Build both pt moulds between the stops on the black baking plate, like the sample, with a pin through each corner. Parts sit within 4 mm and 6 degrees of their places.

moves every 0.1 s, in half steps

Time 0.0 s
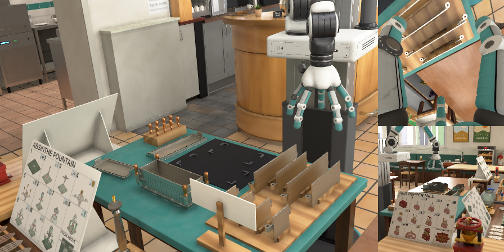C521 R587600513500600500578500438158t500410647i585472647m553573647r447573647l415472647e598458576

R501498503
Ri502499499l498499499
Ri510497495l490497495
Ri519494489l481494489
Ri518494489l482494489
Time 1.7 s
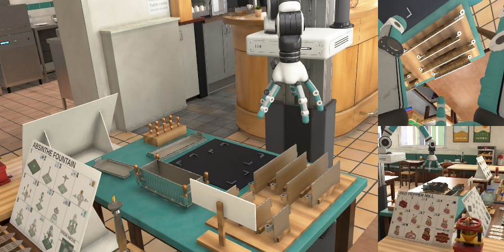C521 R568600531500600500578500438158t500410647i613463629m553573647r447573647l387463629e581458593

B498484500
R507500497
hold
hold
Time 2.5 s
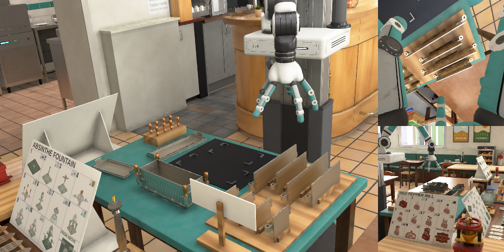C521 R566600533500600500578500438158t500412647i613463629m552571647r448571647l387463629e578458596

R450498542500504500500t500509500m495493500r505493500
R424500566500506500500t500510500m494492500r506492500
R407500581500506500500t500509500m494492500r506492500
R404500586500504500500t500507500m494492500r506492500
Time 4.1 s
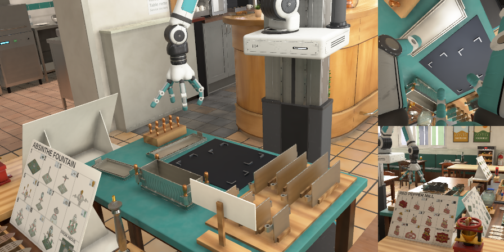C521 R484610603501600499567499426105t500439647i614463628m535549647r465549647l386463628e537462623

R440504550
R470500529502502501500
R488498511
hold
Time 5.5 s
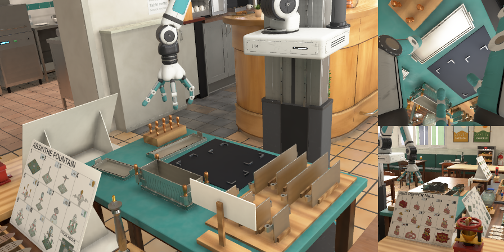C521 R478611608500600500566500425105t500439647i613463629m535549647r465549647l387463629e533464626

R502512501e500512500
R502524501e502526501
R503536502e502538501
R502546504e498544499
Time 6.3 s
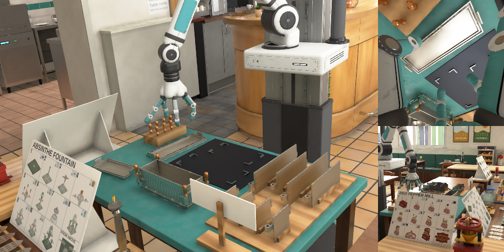C521 R478627608501600500566500425105t500439647i613463629m535549647r465549647l387463629e532480626

R502538501e500540500
R502538501e500540500
R502538501e502538501
R502540501e500540500
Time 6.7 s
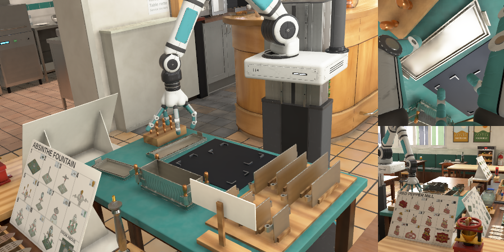C521 R478636608500600500566500425105t500439647i613463629m535549647r465549647l387463629e532489626

R502536501e502538501
R502536501e502538501
R502532501e504536500
R502524501e508530503
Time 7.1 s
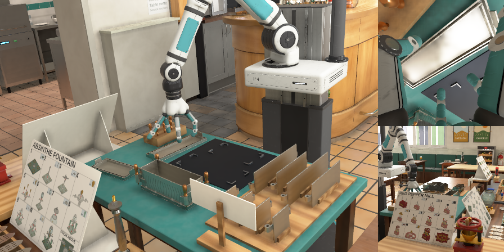C521 R478645608501600500566500425105t500439647i613463629m535549647r465549647l387463629e532498626

hold
hold
hold
hold
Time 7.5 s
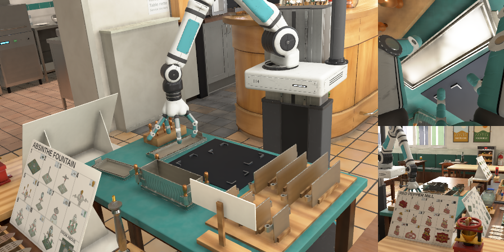C521 R478646608500600500566500425105t500439647i613463629m535549647r465549647l387463629e533499626

hold
R498514499499498502500
R494528494
R496536495
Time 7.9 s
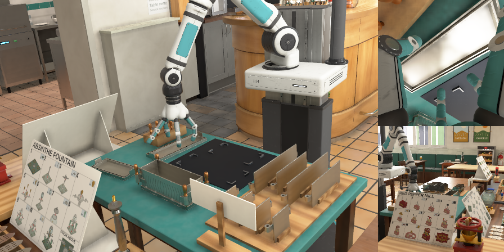C521 R477650607500600500567500426105t500439647i613463629m535549647r465549647l387463629e531501625

R498538499t500501500m499498500r501498500
R501532503t500504500m497496500r503496500
R502522504t500504500m497496500r503496500
R502512501t500504500m497496500r503496500
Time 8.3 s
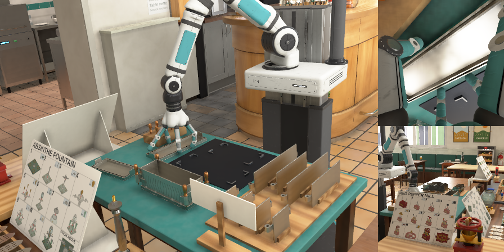C521 R477657607500600500567500426097t500442647i613463629m533545647r467545647l387463629e526506624

R502506501t500505500m497496500r503496500
R502502501t500505500m497496500r503496500
Rt500505500m500499500r500499500
Rt500506499m497496500r503496500
Rt500517496i497501503m491487497r509487497l503501503
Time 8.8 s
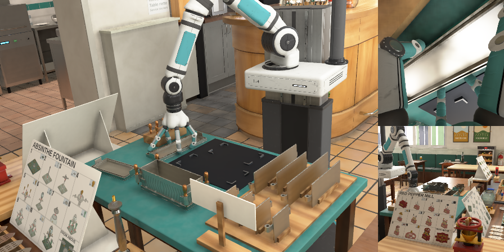C521 R477657607500600500567500426092t500446647i613463629m531544647r469544647l387463629e526506623

R502496501t500527492i494502506m485479494r515479494l506502506
R502484501t500530491i493503506m485477493r515477493l507503506
R504468498500504500500t500532490i493503506m486476493r514476493l507502506
R513454487499522502500i494502505m488476493r512475493l506502505
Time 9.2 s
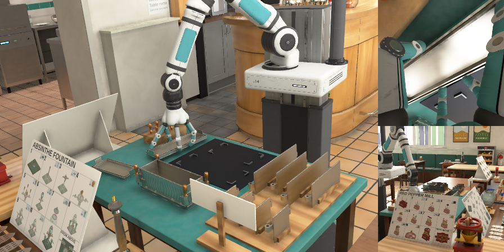C521 R477653607500600499564500423086t500448647i605466636m527542646r473542646l394466636e528504624

R523448474498540503500i494502505m489476493r511475493l506502505
R532464461498560503500i494502504m490476493
R537486452495576504500i497501502r510475493
R541498450495580504500
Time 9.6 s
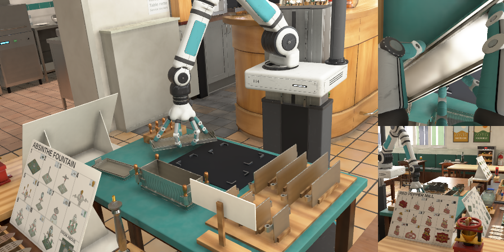C521 R483647599497600498527499404086t500447647i600468640m527542646r473542646l398467639e536499621

R540498452493578503500i496501502m491475493r509475493
R539496453492576502500
R539496453492576502500i495501503r509474493l502500501
R539498453492576502500i494502503m492475493
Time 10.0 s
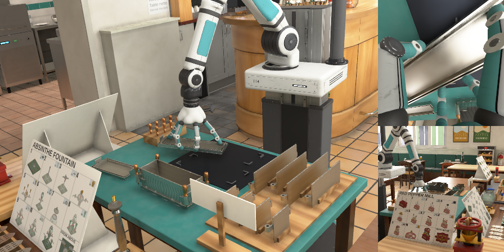C521 R493647586492600496462494408086t500447647i599468640m527542646r472542646l399468639e541497616

R537498455490572501500
R527496468492556502500i494502503m493474493r509474493l504500502
R516496482494532501500i494501503r508474493l504501502
R509498494497514498500l504501503
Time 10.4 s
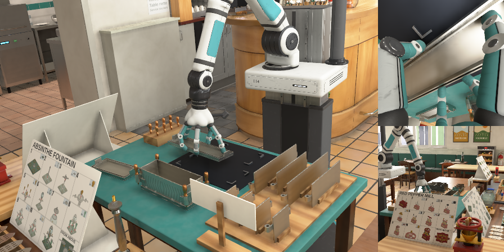C521 R498647580490599495432489427086t500447647i592470644m527541646r472541646l402468641e544496612

Rm493474493l505501503
hold
R501496503500500500500m494474493r507473493l501500500
Rr506473493l502500501
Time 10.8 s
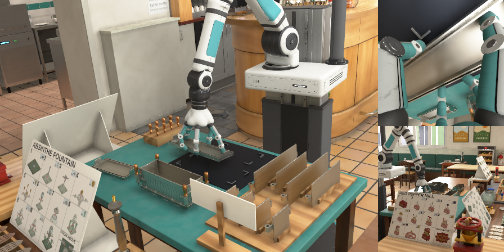C521 R498647580490599495431489428086t500447647i590470645m527541646r472541646l402468641e544496612

Rl503501502
hold
Rm495474493
hold
R499498502m496474494r505473493l502501501
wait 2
R510500476r504473493l503501502
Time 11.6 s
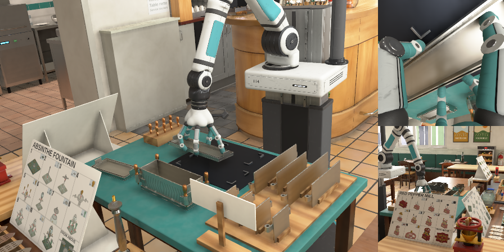C521 R497647580490599495431489428086t500447647i590470645m528541646r472541646l402468641e544496612

R519504446502500501500
R526508424m497474494l504501502
R529510416502502501500l503501501
R525508430
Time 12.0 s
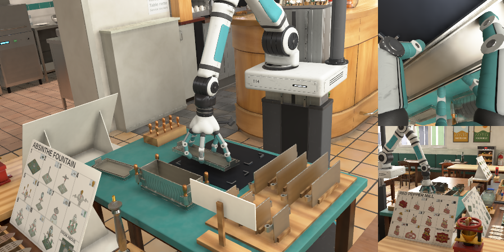C521 R502650564489599496431490428086t500446647i590470645m528540646r472541646l405469642e546500603

R519504451m498474493r503474493l504501502
R512500470l505502502
R507500485
R502504497
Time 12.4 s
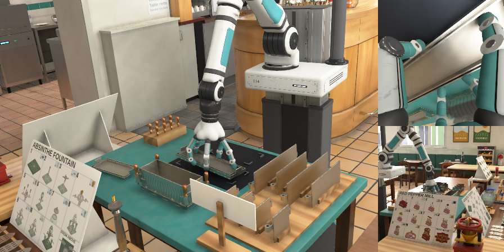C521 R506651556489599497431490429086t500446647i589470645m528540646r472541646l410471645e547502598

R500510500m498474494r502473493
R503506499
R507502497
R504502500497500498500m499474493r501474493
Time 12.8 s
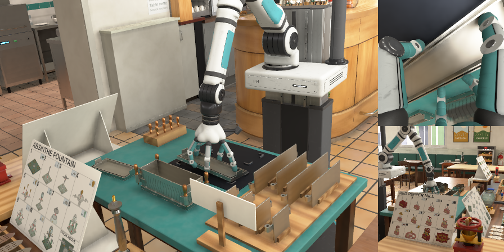C521 R506653555489599496431490429086t500446647i589470645m528540646r472540646l411471645e547503597

R501506503496500495500
R502504508
R503500511499500497500
R500502507507500493500m500474494
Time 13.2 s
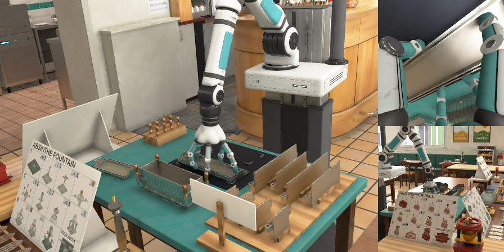C521 R506654556492599494431490429086t500446647i589470645m528540646r472540646l411471645e546504598

R500508504513500487500
R499508502511500490500
R501504503506500494500m501474493r500473493
R501500503
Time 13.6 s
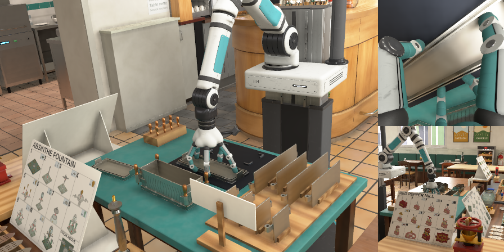C521 R506656556499600501430500428086t500446647i590470645m528540646r471540646l411471645e543507595

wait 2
Rt500517497m499487498r502487498
Rt500499500m500500501r500499500
Rm501500500r499500500
Rm501500500r499500500
Rt500500499m501500500r499500500
Rt500499500i502499499m502500500r498500500l498499499
Rt500495500i503499498m504504500r495503500l497499499
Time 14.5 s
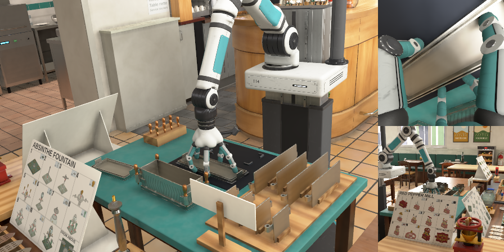C521 R506656556499600501430500428091t500443646i590470645m529542647r471543647l411471645e543507595

Ri511497494m507506500r493506500l487496493
Rt500497500i514496491m507507500r493506500l484495490
Rt500501500i513496491m506505500r498502500l485495490
R499490502t500499500i512496491m506506500r499502500l489496491
